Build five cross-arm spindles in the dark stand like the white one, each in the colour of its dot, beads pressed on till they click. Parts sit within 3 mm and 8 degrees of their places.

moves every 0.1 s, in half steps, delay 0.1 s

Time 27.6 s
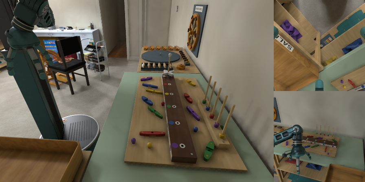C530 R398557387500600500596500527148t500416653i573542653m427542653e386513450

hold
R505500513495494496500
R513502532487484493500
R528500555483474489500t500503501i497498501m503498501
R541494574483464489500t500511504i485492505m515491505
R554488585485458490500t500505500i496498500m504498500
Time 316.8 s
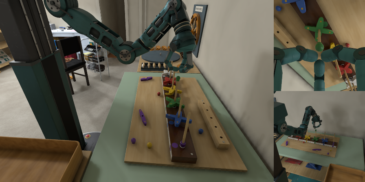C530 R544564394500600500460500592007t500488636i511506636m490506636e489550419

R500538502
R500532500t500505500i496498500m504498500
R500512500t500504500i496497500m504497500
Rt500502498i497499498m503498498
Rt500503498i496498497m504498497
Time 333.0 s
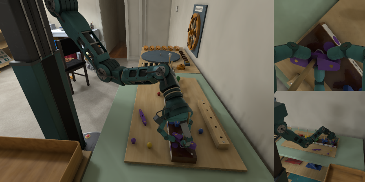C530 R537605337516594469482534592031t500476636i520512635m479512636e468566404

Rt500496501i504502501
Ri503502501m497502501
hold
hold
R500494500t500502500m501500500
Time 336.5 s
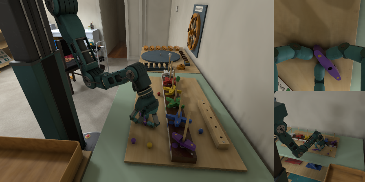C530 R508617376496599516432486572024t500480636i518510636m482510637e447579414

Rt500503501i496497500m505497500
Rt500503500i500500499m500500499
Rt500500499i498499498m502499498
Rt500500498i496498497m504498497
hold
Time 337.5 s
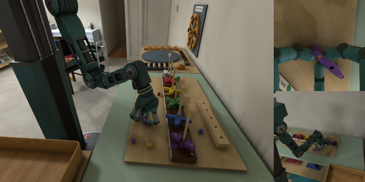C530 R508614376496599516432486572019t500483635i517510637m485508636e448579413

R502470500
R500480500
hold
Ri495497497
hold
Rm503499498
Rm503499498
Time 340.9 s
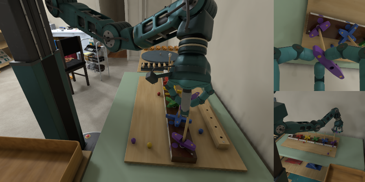C530 R534563331512599512536485592019t500483636i517510637m485508636e485524380

Rm503500499
Rm503500499
Rm503500499
R500502500m503500498
R500510500m503500498e500508500
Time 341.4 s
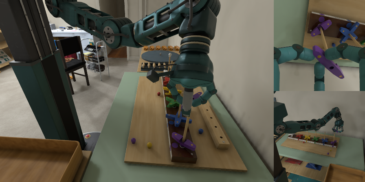C530 R535563331512599512537485592019t500483636i517510637m485508637e485522380

R500526500m503500498e500524500
R500538500m503500499e500536500
R500536500m503500499e500536498
R500522500m503500499e500524498
Rm503500499
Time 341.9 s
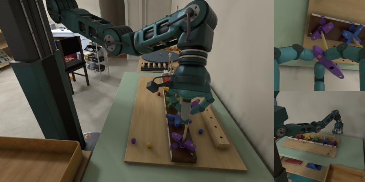C530 R535570331512599512537485592019t500483636i517510637m485508637e485528380

Rm503500498
Rm503500498
Rm503500498
Rm503500499
R500502500m503500499
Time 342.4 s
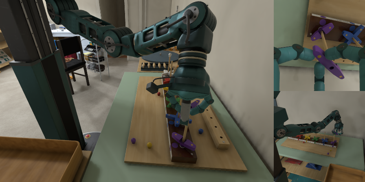C530 R535570331512599512537485592019t500483636i517510637m485508636e485530380

R500506500502500500500m503500499
R500510500502500498500m503500499
R500512500m503500498
R500514500m503500498
R500512500m503500498
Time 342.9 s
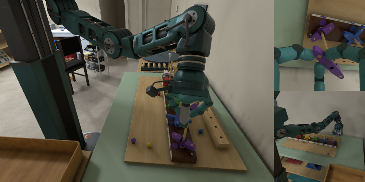C530 R535573331513598512536484592019t500483636i517510637m485508636e484531380

R500512500m503500499
R500510500m503500499
R500508500m503500499
Rm503500499
Rm503500499
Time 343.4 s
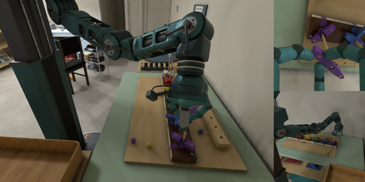C530 R535575331513598512536484592019t500483636i517510637m485508637e484532380

Rm503500498
R500500500m503500498
R500520500500500498500m503500498
R500544498499500496500m503500499
R498556498499500496500m503500499
R500552500499500496500m503500499
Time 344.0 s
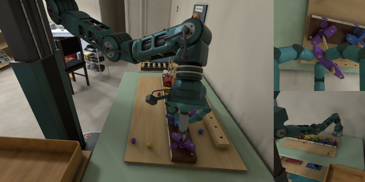C530 R535580331514598512536483592019t500483636i517510637m485508636e483535380

R500544500m503500499
R498534500m503500498
R500530500m503500498
R500534500i495496496m503500498
R500540500i495496496m503500499
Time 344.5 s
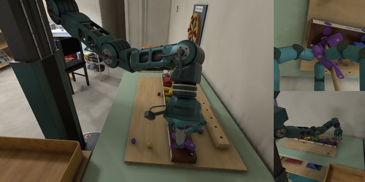C530 R535590330516598512536483592019t500483636i517510637m485508636e482540381

R500542500i495496496m503500499
R500536500i495496497m503500499
R500526500i495496497m503500499
R500514500i495496497m503500499
Ri494496497m503500499
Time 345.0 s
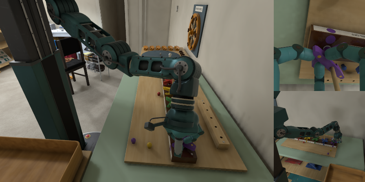C530 R535600330516598512536483592019t500483636i517510637m485508637e481541382

Rm503500499
Ri495496496m503500498
Ri495496496m503500498
R500504502i495496496m503500498
R500508500i495496497m503500499
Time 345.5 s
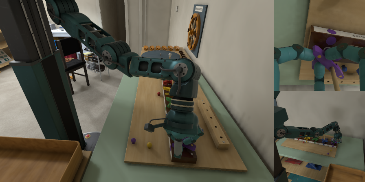C530 R535600330516598512536483592019t500483636i517510637m485508636e481541382

R500510500i495496497m503500499
R500508500i495496497m503500499
R500508500i495496496m504500498
R500508500i495496496m504500498
R500504500i495496496m503500498
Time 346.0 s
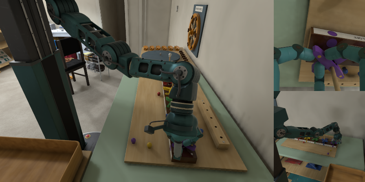C530 R535603330516598512536483592019t500483636i517510637m485508637e481541382

R500504500i495496497m503500499
Ri498498499m501500500
Rt500499500i501500500m499500500
Rm499501500
Rt500497500i502501500m498501500
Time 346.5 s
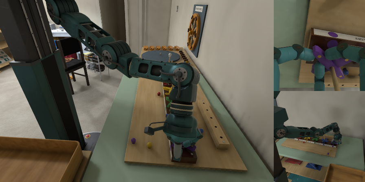C530 R535604330516598512536483592019t500483636i517510637m485508636e481541382

Rt500497500i502501500m497502500
Rt500496500i504502500m496503501
Ri502501500m496503501
Rm496502501
hold
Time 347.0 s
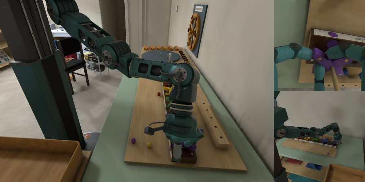C530 R535604330516598512536483592027t500478636i520512637m482510636e481541382

hold
R500492500
R500480502
R500480502
hold
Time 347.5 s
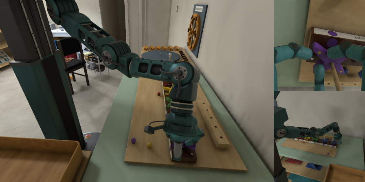C530 R535602330516598512536483592030t500478636i520512637m480512637e481541382

Rt500499501
hold
Rm501500500
R500488498
R500476498
R500466500
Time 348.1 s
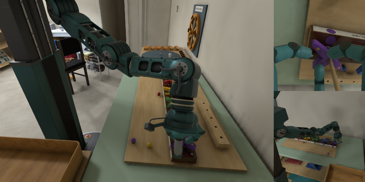C530 R535599330516598512536483592030t500477637i520512637m480512637e481541382

R500464500
R500474500
R500488500
hold
hold
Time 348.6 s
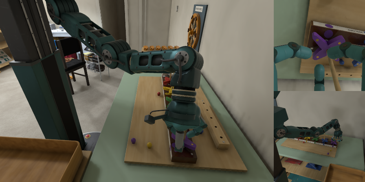C530 R535593330516598512536483592030t500477637i520512637m480512637e481540382

hold
Rt500495504i504502504m496502504
Rt500480513i518510514m482511514
Rt500459517i537522517m462522517
Rt500450511i546527511m454527511
Ri533519503m466519503
Rt500476498i520512498m480512498
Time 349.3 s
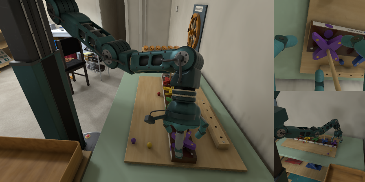C530 R535593330516598512536483592105t500439654i553531655m447531655e481540381

hold
hold
R500494500t500502500i499500500m501500500
R500486500t500513500i493496500m506496500
R500480500t500514500i490494500m510494500
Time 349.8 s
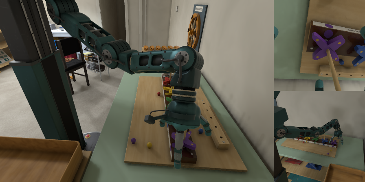C530 R535593330516598512536483592148t500416652i573542653m427542653e481540381

R498480502i491495499m509495499
R500478502t500506499i491495499m509495499
R500476502500498500500t500504500i491495500m509495500
R500472502498496500500t500504500i490494500m510494500
R499470504498496500500t500505500i489494500m510494500
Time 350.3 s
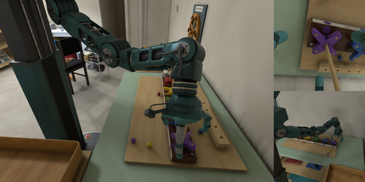C530 R535587331516598512536483592119t500432652i558534652m441534652e482539381

R500470508498494502500t500507500i490494500m510494500
R498472511496492503500t500508500i490494500m510494500
R495480515496490503500t500508500i490494500m510494500
R491490518495490503500t500508500i490494500m510494500
R484496520495490505500t500508500i490494500m510494500
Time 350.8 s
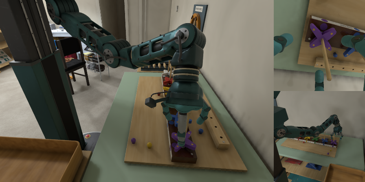C530 R534580333514599510530486594089t500442652i543525653m456525653e482541383

R477500519497492505500t500508500i490494500m510494500
R471504518496492503500t500511500i489494500m511494500
R471506516496494503500t500512500i489494500m511494500
R470506514498496502500t500512500i489494500m511494500
R470506512498496502500t500512500i489494500m511494500
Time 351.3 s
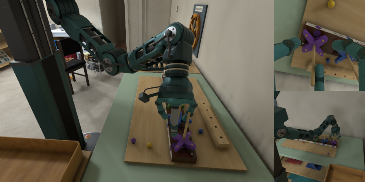C530 R528580337510599507523491597056t500457652i528516653m471517653e479550387

R469506510498496502500t500512500i495497500m507496500
R469506510498498502500t500512500i495497500m505497500
R468508511498498502500t500512500i497498500m504498500
R469510508498498502500t500501500i496498499m504498499
R469510508499498504500t500503498i492496497m507496497
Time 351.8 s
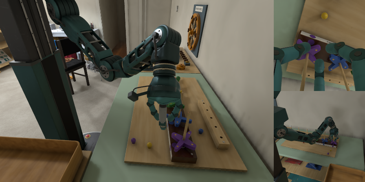C530 R520582340508600505521493598028t500475653i518511653m482511653e475558389

R469510508t500504500i499500500m501500500
R469510510498498502500t500505499i497499499m503498499
R469512510t500504500i497498499m503498499
R471512510498500502500t500501501i502501501m498501501
R471512508498500502500
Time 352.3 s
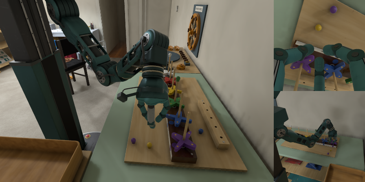C530 R512585343506600504519495598017t500480652i514508651m487508651e470564392

R471514508
R471516508498500502500
R473518508498500502500
R473520508498498502500
R475520505498498502500
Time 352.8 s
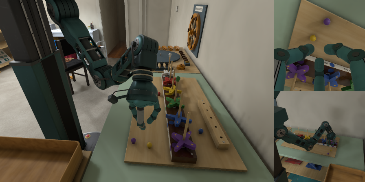C530 R505589345504600503519497598021t500480653i516509653m484509653e465570395

R477522507
R479524506498498502500
R481526506
R482526504498498502500
R486524503
